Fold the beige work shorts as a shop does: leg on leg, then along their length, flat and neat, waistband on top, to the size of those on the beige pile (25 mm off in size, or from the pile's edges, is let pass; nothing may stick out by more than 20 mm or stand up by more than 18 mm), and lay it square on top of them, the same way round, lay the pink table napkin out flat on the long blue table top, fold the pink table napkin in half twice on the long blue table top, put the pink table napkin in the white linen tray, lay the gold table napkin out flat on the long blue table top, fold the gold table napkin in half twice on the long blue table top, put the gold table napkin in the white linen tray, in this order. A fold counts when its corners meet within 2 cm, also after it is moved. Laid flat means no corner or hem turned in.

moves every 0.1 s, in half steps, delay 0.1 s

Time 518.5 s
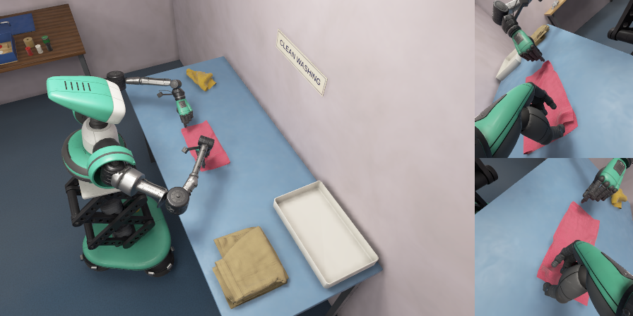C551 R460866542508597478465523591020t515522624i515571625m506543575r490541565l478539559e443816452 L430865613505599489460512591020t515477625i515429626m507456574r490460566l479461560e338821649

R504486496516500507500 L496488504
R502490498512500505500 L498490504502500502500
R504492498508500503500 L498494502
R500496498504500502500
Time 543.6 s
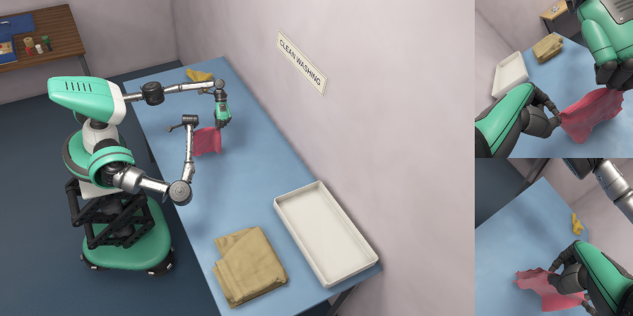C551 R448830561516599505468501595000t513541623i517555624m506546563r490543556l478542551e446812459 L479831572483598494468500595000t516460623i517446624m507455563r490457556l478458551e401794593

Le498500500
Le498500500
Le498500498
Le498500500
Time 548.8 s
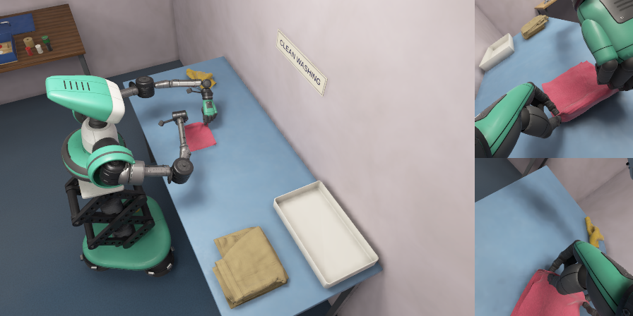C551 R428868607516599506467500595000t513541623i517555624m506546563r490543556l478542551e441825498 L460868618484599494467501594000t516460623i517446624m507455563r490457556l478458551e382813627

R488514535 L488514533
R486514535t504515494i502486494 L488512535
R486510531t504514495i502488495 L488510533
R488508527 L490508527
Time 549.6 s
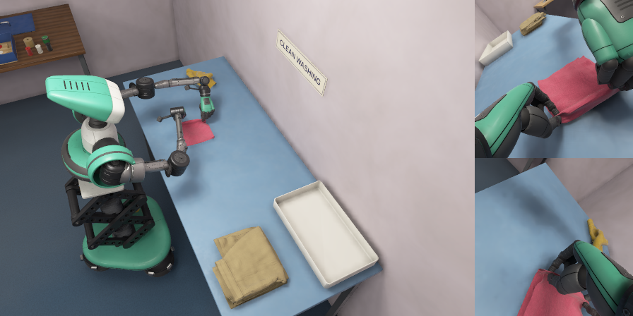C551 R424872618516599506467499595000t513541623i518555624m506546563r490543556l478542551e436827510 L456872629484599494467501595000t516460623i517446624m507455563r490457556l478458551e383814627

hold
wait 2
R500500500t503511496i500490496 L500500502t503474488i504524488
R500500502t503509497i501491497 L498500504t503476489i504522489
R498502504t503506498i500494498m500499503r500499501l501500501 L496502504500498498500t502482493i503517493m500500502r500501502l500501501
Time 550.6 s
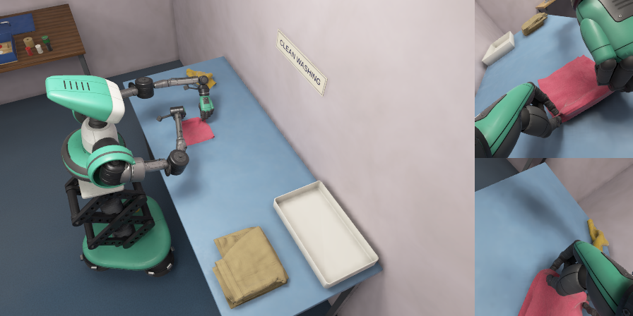C551 R423872620516599506467499595000t515536624i516558625m507543569r490540561l479540555e435827511 L455872631487599492466503594000t515463624i516444624m507456569r490459562l479461556e381814628

R499502508t500496500i500503500m500500502l500500502 L495500510498498494500t500505501i499495501r500500502l500500502e485500513
R499500510t500494500i500507500r500500502 L495500510498498494500t500507500i499493500e487502511
R495502510t500499500i500502500m500500502r500500501l500500502 L495502510500498496500t500503500i500498500r500500502
R495502508t500494500i500507500m500500502 L495502510500498496500t500507500i500493500r500500502
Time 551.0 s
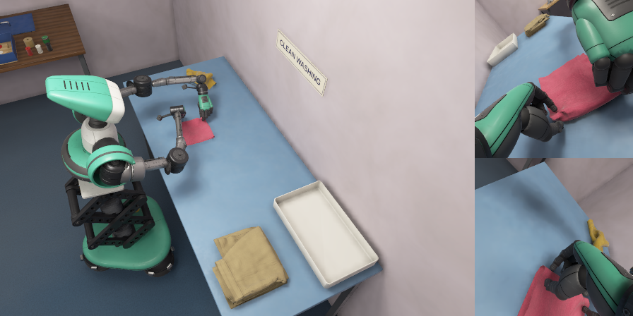C551 R423873622516599506467499595011t515529624i516565625m507543572r490540566l478540557e434826513 L454873633490599491465505593011t515472624i515435625m507456574r490459564l478461559e379814631

R497500508t500494500i499506500m500500502l501500502e501488508 L497500510498498496500
R497500510e503482510 L497500510
R497498510e501482510 L497500508
R497500510e499486510 L497500510
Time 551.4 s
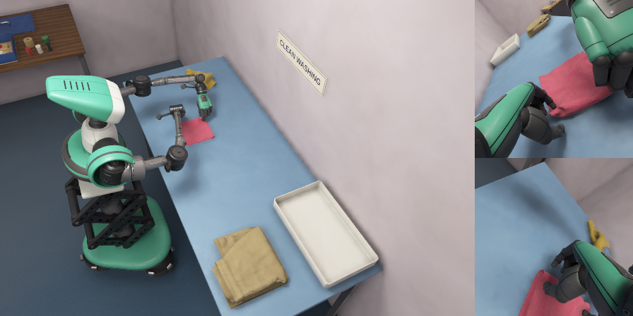C551 R422873624516599506467499595019t515523624i515571626m507543574r490540566l479539559e434824516 L454873635492599490464507593019t515477624i515429625m507456574r490459566l478461559e377815632

R497498510e499486510 L497498510
R497502508e499488510 L495500510
R497498510e497486510 L497498510
R495498510 L497500510
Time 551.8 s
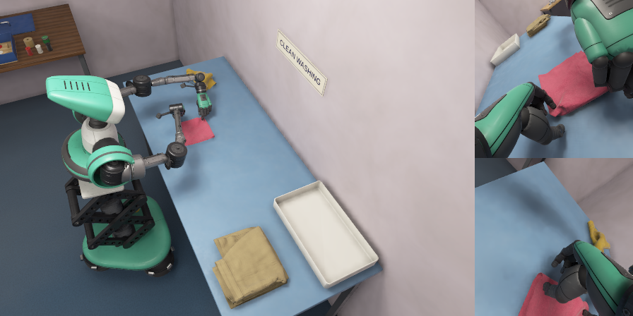C551 R422873626516599506468499595020t515523624i515572626m507543574r490540566l479540559e433821518 L453873637492599490464507593020t515477624i515428625m507456574r490459566l478461559e377815632

R495498510 L497500508
R497500508 L495500508
R497500508 L497500508
hold
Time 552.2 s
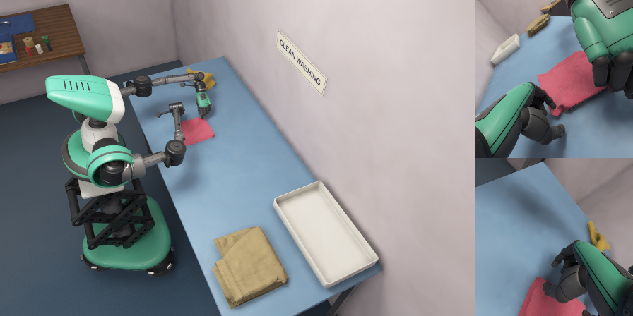C551 R421873628516599506467499595020t515523624i515572626m507543574r490540566l479540559e432820520 L452873639492599490464507593020t515477624i515428625m507456574r490459566l478461559e378814631

R498500502 L498498502
L498498502
hold
R500498500
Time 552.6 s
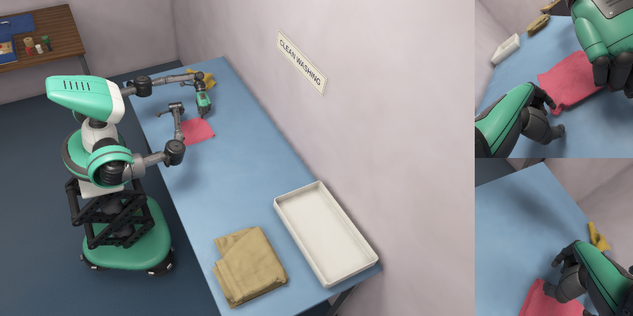C551 R420873629516599506467499595020t515523624i515572626m507543574r490540566l479540559e432820521 L452873640492599490464507593020t515477624i515428625m507456574r490459566l478461559e379814631

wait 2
R500492500 L500492500500498500500
R498482498 L498484500502496498500
R498470496498500502500 L494472502502494496500
R500464496 L488460505502492496500
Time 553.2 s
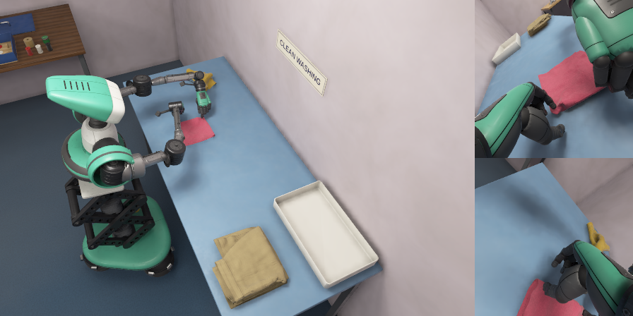C551 R420872629516599506467499595020t515523624i515572626m507543574r490540566l479540559e432819521 L452872640492599490463507593020t515477624i515428625m507456574r490459566l478461559e377814633

R502460494498500502500 L486450507502490496500
R503460492t500499500e512470495 L485448509502490496500
R505468488500502504500e515474489 L485458509500484496500
R509478485500502506500 L485468509502476498500
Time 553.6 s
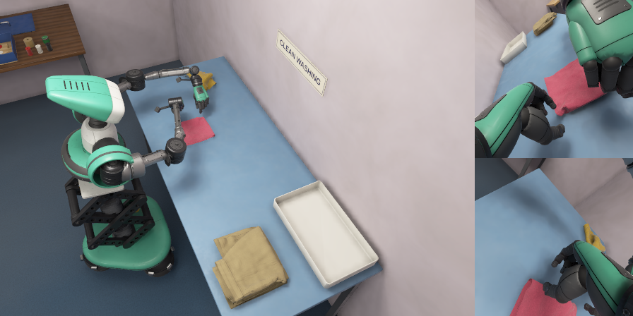C551 R420865628514599505468500595020t515523624i515572626m507543574r490540566l479540559e434815520 L450864641496600491458506590020t515477624i515428625m507456574r490459566l478461559e367811641

R515484477501502508500 L481474511502472500500
R518482471500502506500t500499500i500501500 L477472516502470498500
R524482462500502506500 L469472520502470498500
R525482456502502506500i500501500 L465470522502472498500
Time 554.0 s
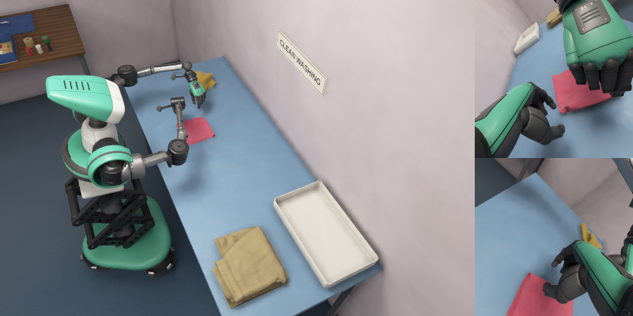C551 R423860623510599506469498595021t515522624i515572626m507543574r490540566l479540559e437814515 L446857644499600492441506580020t515477624i515428625m507456574r490459566l478461559e355809647

R529484452502502506500 L463470522502474498500
R531484450500502506500t500499500i500501500 L464472524502474500500e441480514
R531484450500502506500 L464472524502476500500
R531486450500502504500e519494449 L464472524502478498500
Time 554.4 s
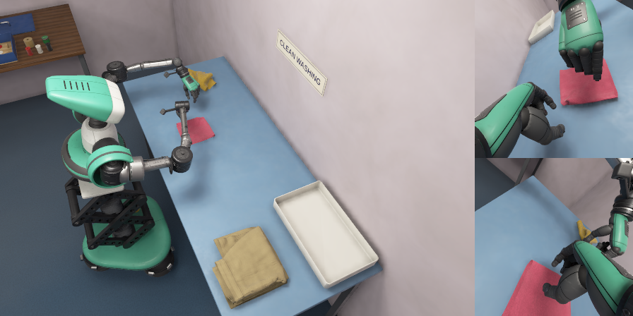C551 R429856614506600507471495596022t515521624i515573626m507543574r490540566l479540559e442814505 L438851649502600494426505567020t515477624i515428625m507456574r490459566l478461559e341806651

R531486450500502504500 L464474524500480498500
R531486450500502504500t500499500 L464474524500480500500
R531488450500502504500 L464474524502480500500
R533486450500500504500i500501500 L465474524502480500500
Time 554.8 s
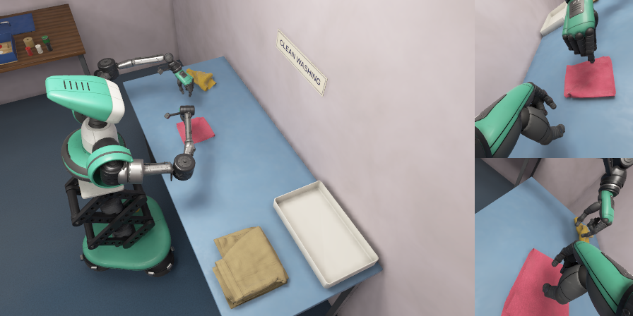C551 R435853603503600508473493596023t515520624i515573626m507543574r490540566l479540559e446814493 L431845654503600495416505555020t515477624i515428625m507456574r490459566l478461559e330803652

R531486450500500504500 L464474524502480500500
R531488450500502504500 L464474524502482500500
R527490456500502504500 L467476522502484498500
R524490462500500504500e504494464 L473480518500486498500
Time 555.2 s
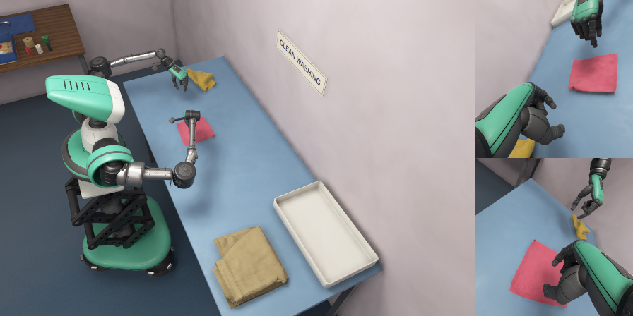C551 R442851592501600508474492596024t515520624i515574626m507543574r490540566l479540559e447814483 L423840660504600498409505542020t515477624i515428625m507456574r490459566l478461559e321801651

R518492471 L479484515500490500500
R515494479 L485488511500494502500
R507496490 L492494505500496500500
hold
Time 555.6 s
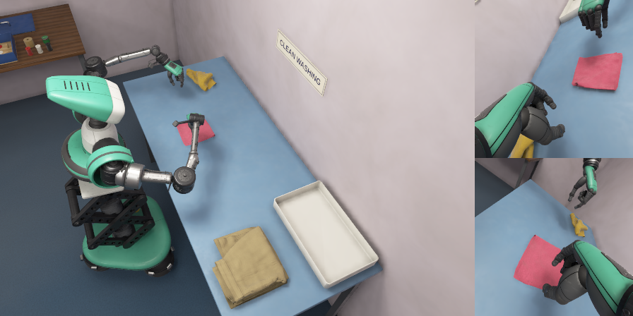C551 R446849586499600509474491596024t515520624i515574626m507543574r490540566l479540559e447814477 L419837663505600498406505535020t515477624i515428625m507456574r490459566l478461559e316800651

hold
hold
R500500500500502502500
hold
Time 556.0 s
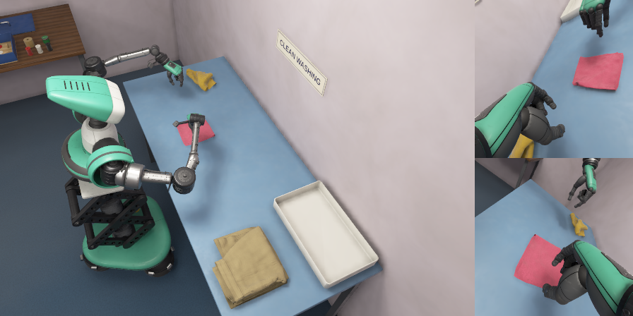C551 R446849585499600509474491596024t515520624i515574626m507543574r490540566l479540559e447814476 L418837663505600498406506534020t515477624i515428625m507456574r490459566l478461559e315800650

R500500498500500500500
hold
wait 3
R500500502500504502500 L500502496500498500500
R498502504502508504500 L501506490498496500500
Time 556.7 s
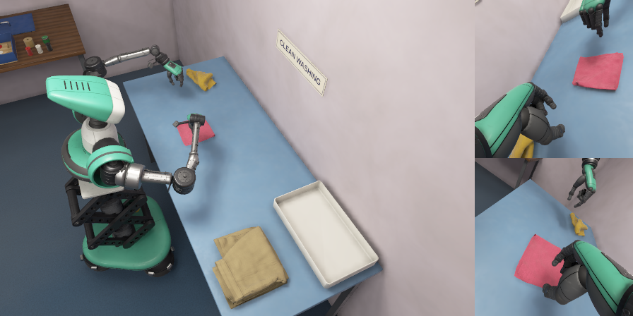C551 R446849585498600509474491596024t515520624i515574626m507543574r490540566l479540559e447814476 L418837663505600498406506534020t515477624i515428625m507456574r490459566l478461559e315800650

R498506506504514506500 L505512484494494498500
R498508506504518506500 L507516480492490499500
R499508508505522508500 L508518473490488497500
R499510510507524510500 L508520469490488497500
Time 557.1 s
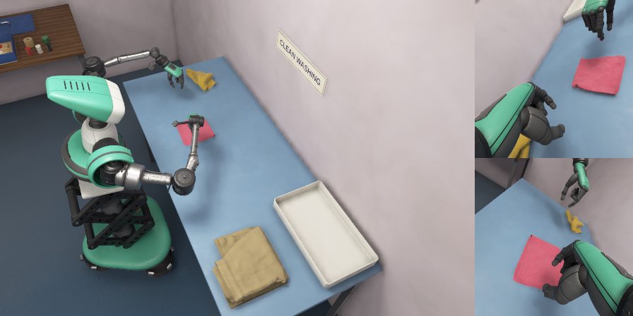C551 R446850587496599511484488598024t515520624i515574626m507543574r490540566l479540559e447815475 L419839660506600495405507529020t515477624i515428625m507456574r490459566l478461559e314801650

R497512510507524510500 L508522469490486497500
R497510508507526510500 L508522471490486497500
R497508508507526510500 L508522471490486497500
R499510510509526509500 L508522471490486497500
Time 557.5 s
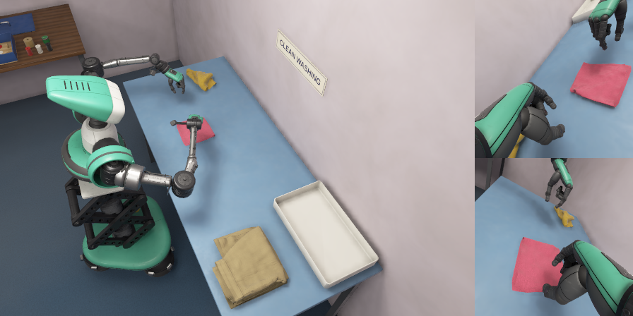C551 R445852589492598516500484599024t515520624i515574626m507543574r490540566l479540559e447817474 L421843654508599489403511520020t515477624i515428625m507456574r490459566l478461559e312801650

R499512510507526510500 L506522472488486497500
R499510508507526510500 L506522472488488497500
R497508508507526510500 L506520474490488497500
R497508508507526510500 L508518473490486497500
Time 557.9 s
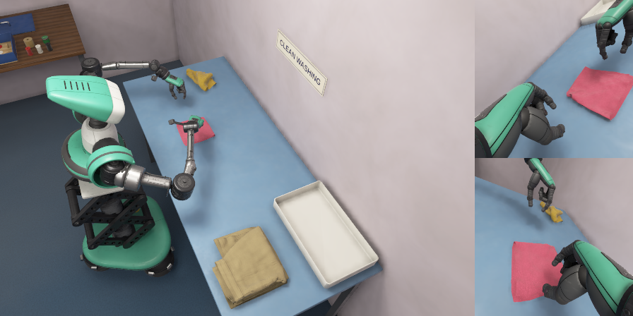C551 R445854591488596523522480595024t515520624i515574626m507543574r490540566l479540559e446820472 L423848647512597481401514508020t515477624i515428625m507456574r490459566l478461559e310801649

R497510510507526510500e494512500 L506518476490486497500
R497510510507526510500 L506520476490486497500
R499508508507526510500 L507520478490486497500
R496510506507526510500 L507520478488486497500
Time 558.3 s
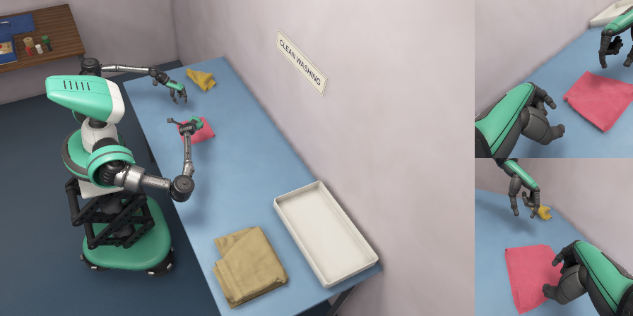C551 R444856594486594531541477588024t515520624i515574626m507543574r490540566l479540559e445823472 L424852642517595475401517497020t515477624i515428625m507456574r490459566l478461559e309801649

R497508508507526510500 L507516480488486497500
R497510508507526510500 L505516480490486497500
R497510508507526510500 L505516482490486497500
R497510508507526510500 L505516482490488497500
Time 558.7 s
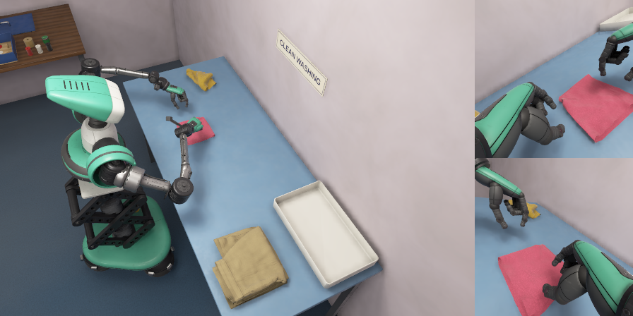C551 R444858595486592538559477578024t515520624i515574626m507543574r490540566l479540559e442829473 L426856637521593469403518486020t515477624i515428625m507456574r490459566l478461559e309802649

R495508508507524510500 L503516484490488497500
R495508508507524510500 L503514484490486497500
R496508506507526510500 L503512486490486497500
R496510506507526510500 L503512486490486497500
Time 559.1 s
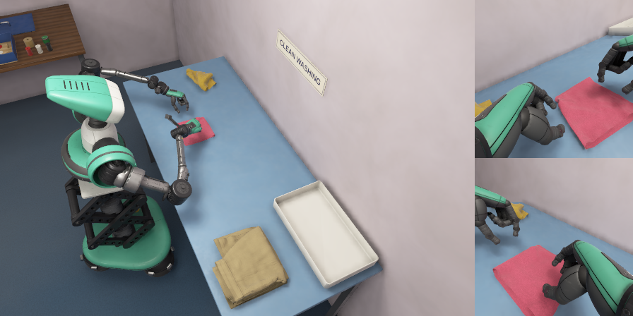C551 R443860597487589545573478564024t515520624i515574626m507543574r490540566l479540559e440835475 L427859633527590464405519475020t515477624i515428625m507456574r490459566l478461559e308803649

R496508506507526510500e489522517 L503512488488486497500
R495508508507524508500 L503514488490488497500
R491514515504518506500 L505520484492492499500
R487520523502510504500 L507526478496494498500
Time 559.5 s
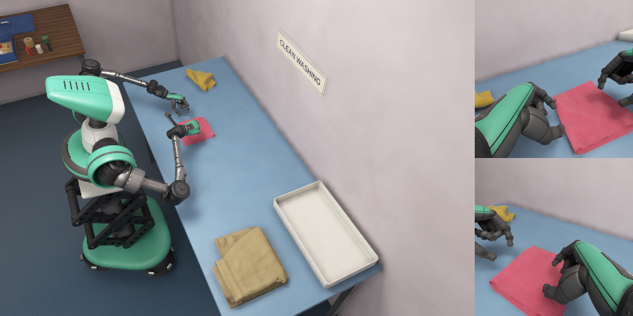C551 R442862599489586550584481550024t515520624i515574626m507543574r490540566l479540559e437840479 L428862631532586461408518465020t515477624i515428625m507456574r490459566l478461559e308804649

R486526529 L508532473
R484528531 L510534473
R484526529 L509530479
R486524525 L507522486
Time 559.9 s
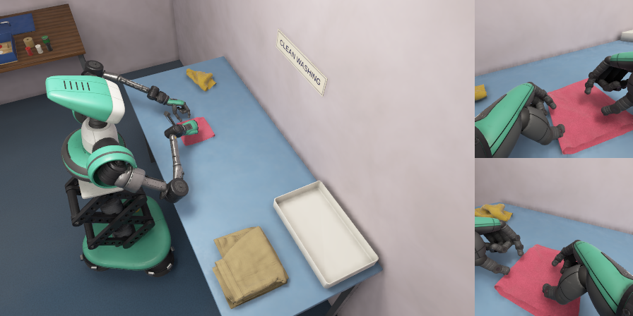C551 R439867605490585552588482545024t515520624i515574626m507543574r490540566l479540559e434844485 L430868625534585460409518462020t515477624i515428625m507456574r490459566l478461559e312806649

R487518519 L503512492
R491512513 L502506494
R496506506 L500502498
R498500502
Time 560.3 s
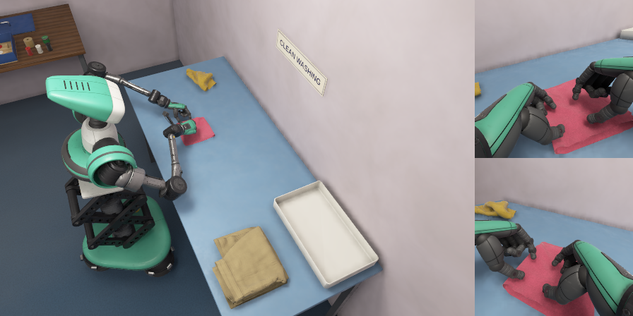C551 R437871609491585552588482545024t515520624i515574626m507543574r490540566l479540559e432846489 L431872623534585460409518462020t515477624i515428625m507456574r490459566l478461559e314808650

hold
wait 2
L500502500
L500504500
R500500500 L500508500
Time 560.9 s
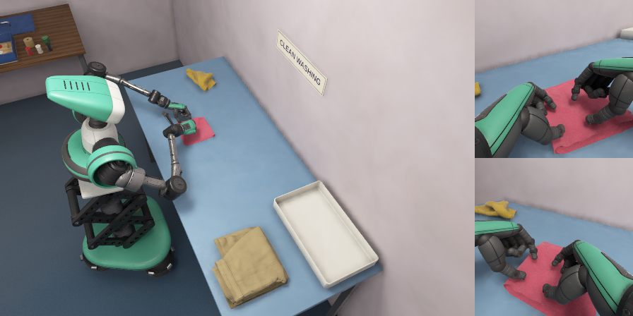C551 R437871609491585552588482545024t515520624i515574626m507543574r490540566l479540559e431846489 L431872623534585460409518462020t515477624i515428625m507456574r490459566l478461559e314808650

L500510500
L500510500
L500508500
L500508500
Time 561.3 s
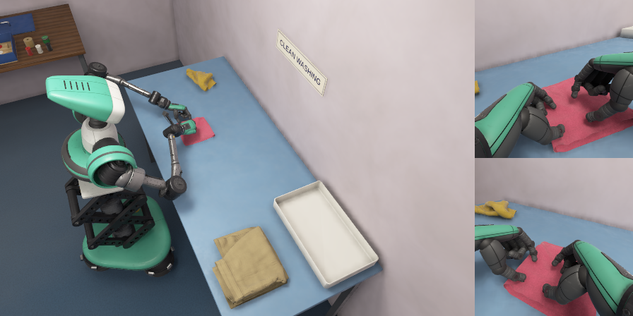C551 R437871609491585552588482545024t515520624i515574626m507543574r490540566l479540559e431846489 L431874623534585460409518462020t515477624i515428625m507456574r490459566l478461559e314809650

L500510498
L500510498
L500510500t498502500
Lt497503500
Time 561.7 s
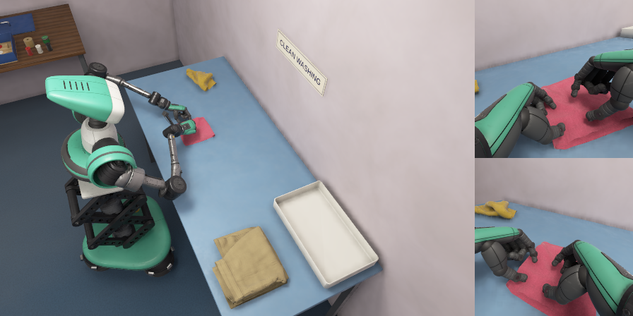C551 R436871609491585552588482545024t515520624i515574626m507543574r490540566l479540559e431846489 L431875623534585460409518462018t517476624i515428625m507456574r490459566l478461559e315809650

L500508500
Lt496504501
Lt495504501
Lt495505501
Lt494505501
Lt494506501
Lt494506501
Lt493506501
R502502500 Lt493507501
hold
R500502502 L500508502t493507500
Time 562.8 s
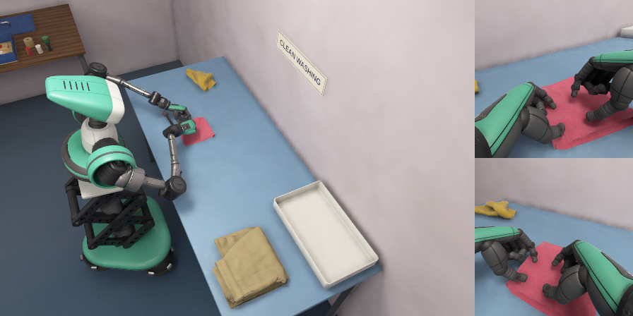C551 R436871609491585552588482545024t515520624i515574626m507543574r490540566l479540559e431846489 L431875623534585459409518462018t516476624i515428625m507456574r490459566l478461559e315809650

R500502502 Lt493508500
Lt493508500
R500502500
R500502500 Lt493507500
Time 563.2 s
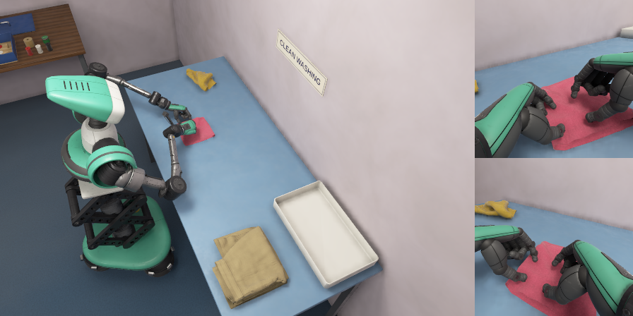C551 R437872609491585552588482545024t515520624i515574626m507543574r490540566l479540559e431846489 L431875623534585459409518462019t516477624i515428625m507456574r490459566l478461559e315809650

R500504500 Lt492507500
Lt492508500
hold
hold
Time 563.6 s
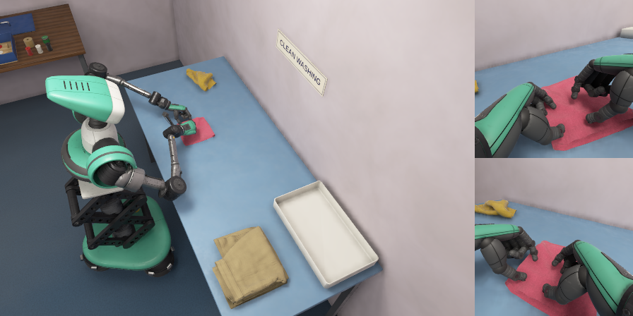C551 R437872609491585552588482545024t515520624i515574626m507543574r490540566l479540559e431846489 L431875623534585459410518462020t515477624i515428625m507456574r490459566l478461559e315809650

R500502502
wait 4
R500502500
R500504500 Lt492508501
R500506500500502500500
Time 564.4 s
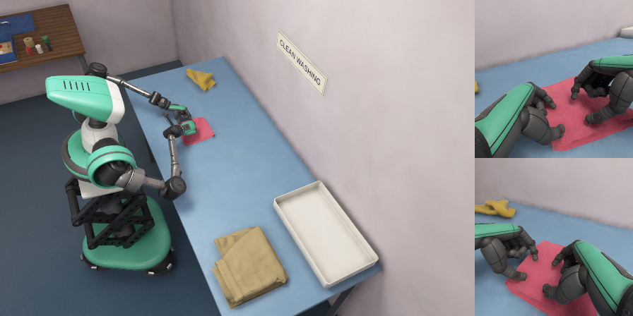C551 R436873609491585552588482545024t515520624i515574626m507543574r490540566l479540559e431846489 L431875623534585459410518461020t515477624i515428625m507456574r490459566l478461559e315809650

R502506500
R500506502
hold
R500502502
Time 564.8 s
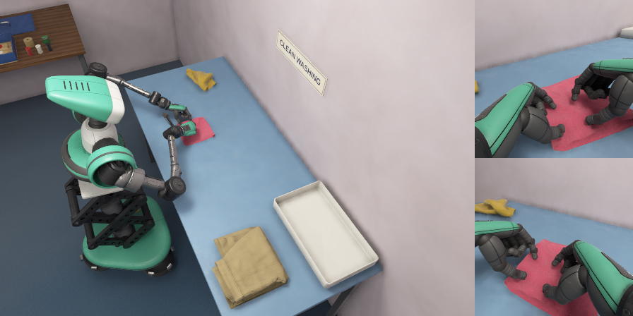C551 R437874609491585552588482544024t515520624i515574626m507543574r490540566l479540559e430847489 L431875623534585459410518462020t515477625i515428625m507456574r490459566l478461559e315809650

R502502500 Lt492509500
hold
Lt492509499
hold
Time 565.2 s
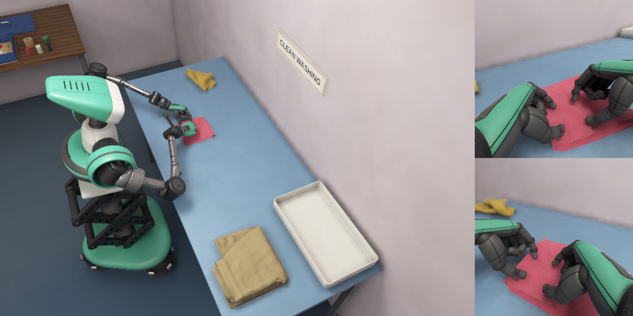C551 R437874609491585552588482544024t515520624i515574626m507543574r490540566l479540559e430847489 L431875623534585459410518462020t515477625i515428625m507456574r490459566l478461559e315809650

hold
Lt492508500
hold
R500502502
hold
R500504500
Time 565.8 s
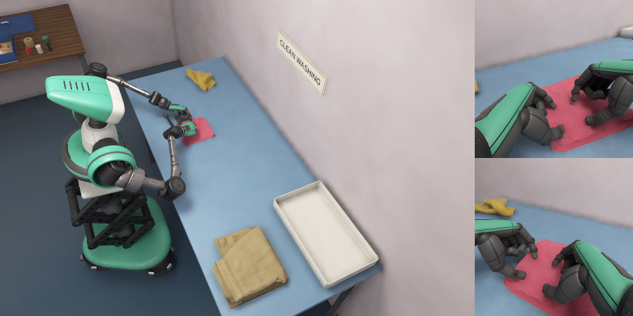C551 R437874609491585552588482544024t515520624i515574626m507543574r490540566l479540559e430847489 L431875623534585459410518461021t515478624i515428625m507456574r490459566l478461559e315809650

R500502500
hold
Lt492507501
hold
Rt500499501
hold
R502502496
R505502490 L498510502
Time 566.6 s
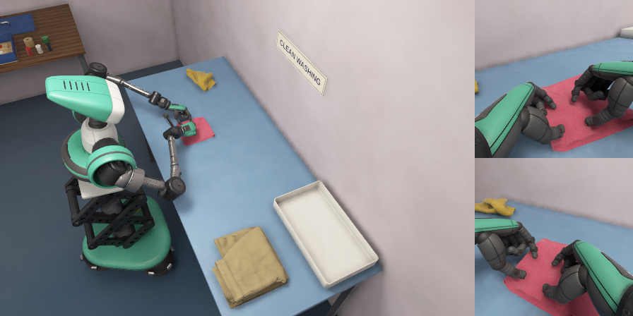C551 R437875609491585552588482544024t515520625i515574626m507543574r490540566l479540559e430847489 L431874623534585459410518462020t515478625i515428625m507456574r490459566l478461559e315809650

R505502488t500498500
R505502488 Lt493508500
R507502488t498498499
R507502488
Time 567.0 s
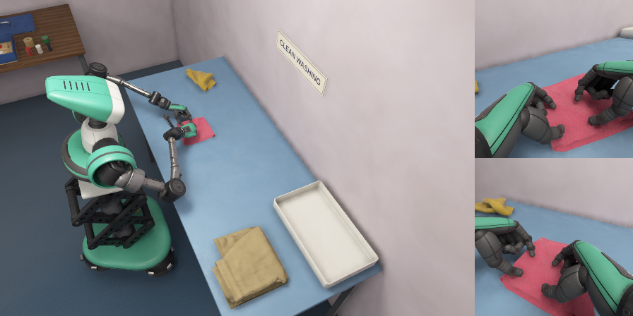C551 R437875607491585553588482544025t517520625i515574626m507543574r490540566l479540559e431847486 L431874623534585459410518461020t515478625i515428625m507456574r490459566l478461559e315809650

R505502488
R505502488t497499500
R505502488
R505500488
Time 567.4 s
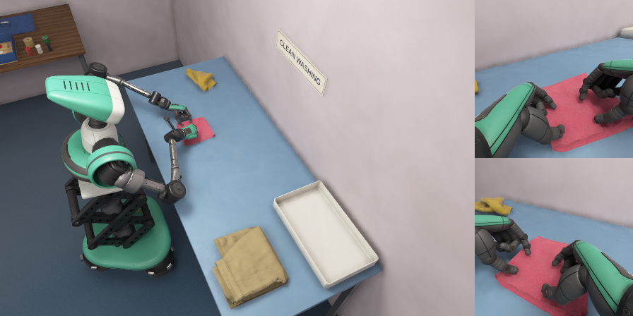C551 R439875604491585553588482544025t516519624i515574626m507543574r490540566l479540559e431847483 L431874623534585459410518462020t515478625i515428625m507456574r490459566l478461559e315809650

R507502486
R507502488t496499500
R505502488
R505502488 Lt494507499
